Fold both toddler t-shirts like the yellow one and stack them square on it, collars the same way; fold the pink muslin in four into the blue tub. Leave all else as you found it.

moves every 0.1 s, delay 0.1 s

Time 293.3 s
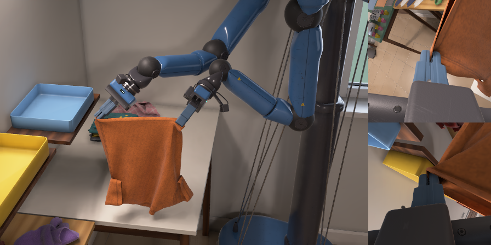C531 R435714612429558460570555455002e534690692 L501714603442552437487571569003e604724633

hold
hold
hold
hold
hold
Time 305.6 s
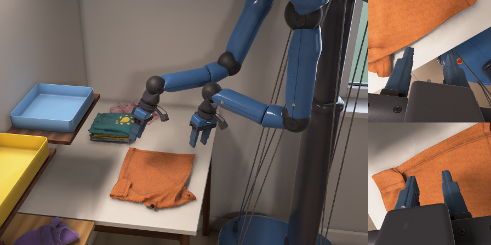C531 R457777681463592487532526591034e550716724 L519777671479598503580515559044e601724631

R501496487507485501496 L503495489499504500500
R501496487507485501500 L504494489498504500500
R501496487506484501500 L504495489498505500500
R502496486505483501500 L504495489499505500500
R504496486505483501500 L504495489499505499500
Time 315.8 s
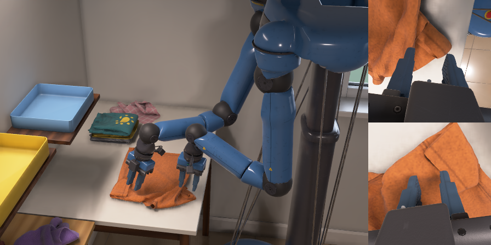C531 R458801635471596495425481564029e544747679 L509797630489599502594511468041e581756585

R492500498497517501500 L501501499499509499500
R492500498497517500500 L501502498499509498500
R492500498497517500500 L501502498499508498500
R492500498497517501504 L501501498499508499497
R492500498497517501500 L501501498499509499500
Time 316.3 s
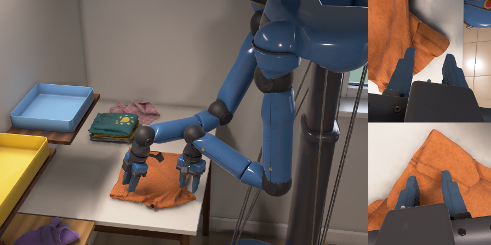C531 R454801634470595500451485586037e540744676 L510798629492600502587508452041e580756585

R493500498498517500500 L501501499499509499500
R493501498498517500500 L501502499500509499500
R492500497497517500504 L501502498500509499500
R492500497497517500500 L501501498499509499500
R492500498497517501500 L501501498499509499497
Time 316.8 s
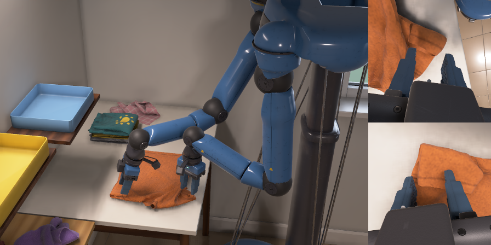C531 R449801632471595505482490598041e535740672 L511799628494600502578506437038e581756585

R493500498497517501500 L501502498499508499500
R493500498498516500503 L501502498499508499500
R494500498498513500500 L501501499499507499500
R496500499498510500500 L500500499499505499500
R498500500499505500500 L500500500
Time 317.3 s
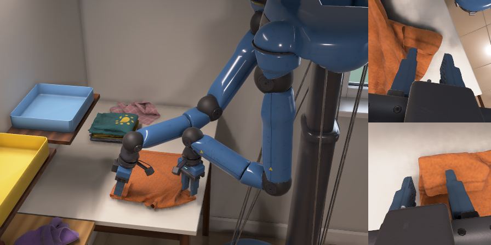C531 R446802631472596509512494599044e530735668 L511800627496600501568503426035e580756586

L501500500500501500500
L501500500
hold
R500500500
R499502500 L499502500
R498504500501500500500 L499505500
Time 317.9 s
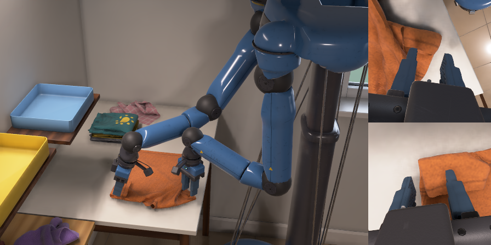C531 R445802631472596509514495599044e529734668 L511800627496600501566503425035e580756586

R496506500 L499508500
R496507499501500500500 L499510499
R496508500502501500500 L498511499
R495507499 L498510500
R496506499501500501500 L499508500
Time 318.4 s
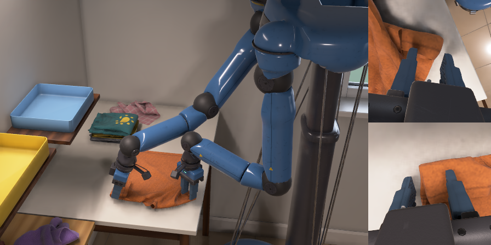C531 R443806631472595512515492599044e524730665 L510806627497600501566503425035e580756586

R498505500 L499506500
hold
L500501500
hold
hold
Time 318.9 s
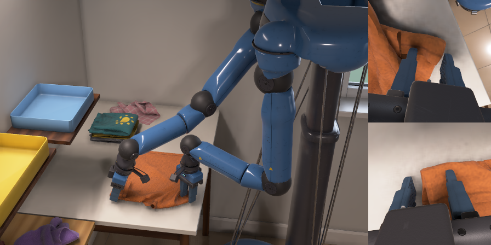C531 R442808631472595512515492599044e524729664 L510808627496600501566503425035e580756586

L500499500500500500491
hold
hold
hold
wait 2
L500500500500500500490
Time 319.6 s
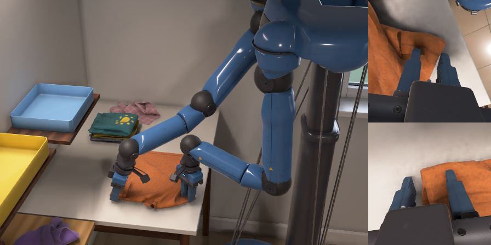C531 R442808631472595512515492599044e524729664 L510808627496600501566503425026e580756586

L500500500500500500490
hold
hold
L500500500500500500492
L501500500500500500492
L501500500500500500505
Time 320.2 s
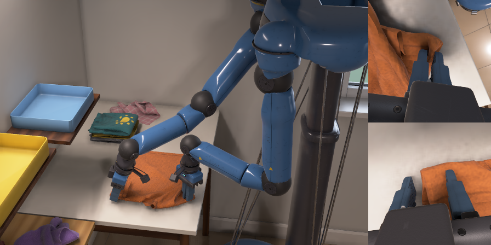C531 R442808631472595512515492599044e524729664 L510808627497600501566503425006e580756586

hold
hold
hold
L500499500500500500495
L500499500500500500495
L500500500500500500495
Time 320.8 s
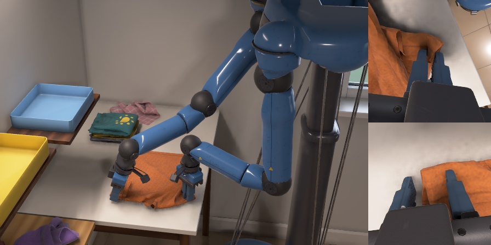C531 R442808631472595512515492599044e524729664 L510808627497600501566503425011e580756586

hold
hold
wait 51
R499500500
R499502501
R499502501
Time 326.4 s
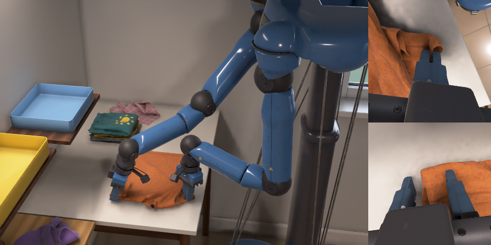C531 R442808631472595512515492599044e523728664 L510808627497600501566503425003e580756586

R499502500
R499503500
R499503501
R500503501
R500504501
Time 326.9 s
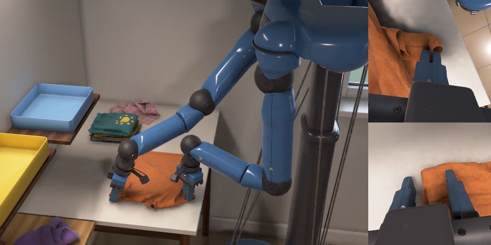C531 R441809631471595512515492599044e522727664 L510808627496600501566503425003e580756586

R500504501501500499493 L499500500
R500503501
hold
hold
hold
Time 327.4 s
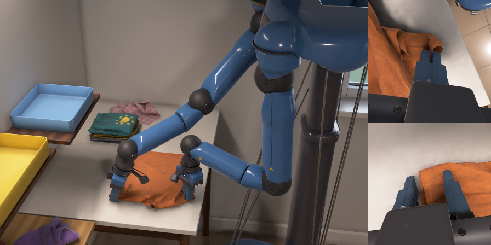C531 R441809631472595512514491599037e522726663 L510808627497600501566503425003e580756586

hold
R500503502500500500492
hold
hold
hold
R501503501500500500490
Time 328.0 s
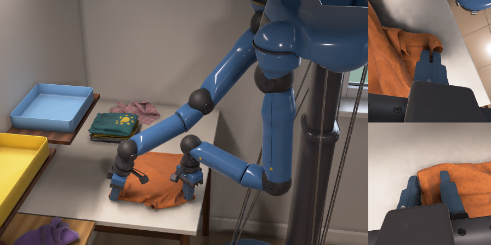C531 R441809631472595512515491599030e521726663 L510808627497600501566503425003e580756586

R501503501500500500490
hold
R501503500500500500503
R501504500500500500493
hold
R501503501500500500490
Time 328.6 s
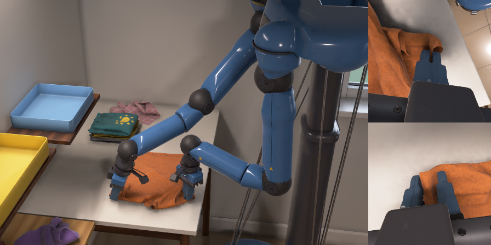C531 R441809631472595513515491599023e522726663 L510808627497600501566503425003e580756586

R501503501500500500490
R501503501500500499490
hold
R501504500499500500493
R501503500
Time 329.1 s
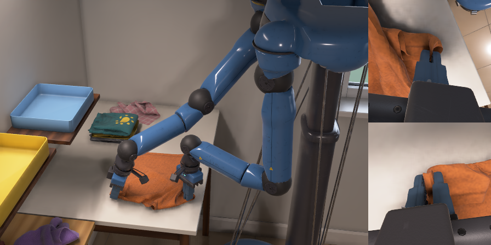C531 R441809631472595513515491599008e522727663 L510808627497600501566503425003e580756586

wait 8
R501504500
hold
hold
hold
hold
R501503500
hold
hold
hold
R501504500
hold
hold
hold
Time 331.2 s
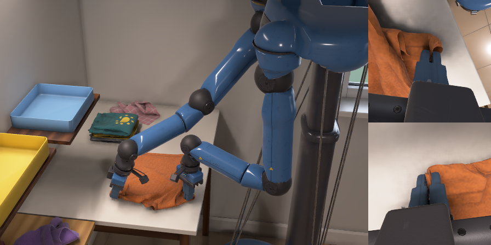C531 R441809631472595512515491599007e522727663 L510808627497600501566503425003e580756586

R501503500
hold
hold
hold
R501504500
hold
hold
hold
R501503500
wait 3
R501504501
hold
hold
R501503500
hold
R501504500
hold
hold
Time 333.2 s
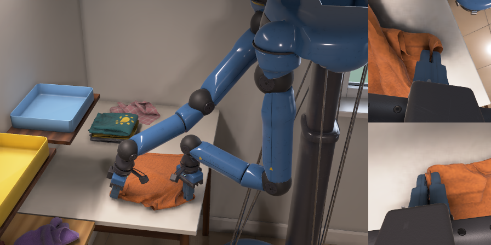C531 R441809631472595512515491599007e522727664 L510808627497600501566503425003e580756586

hold
R501503500
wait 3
R501504500
hold
hold
R501503500
hold
hold
R501504501
hold
R502503500
hold
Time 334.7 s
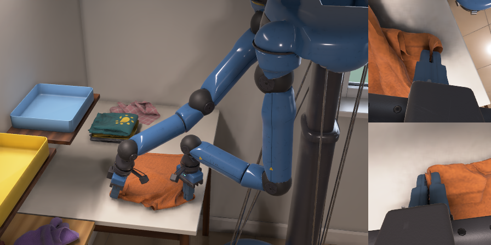C531 R441809631471595512515492599007e522727664 L510808627496600501566503425003e580756586

R501504500
hold
hold
R501501501 L501498501500499500500
R501497501 L502496501
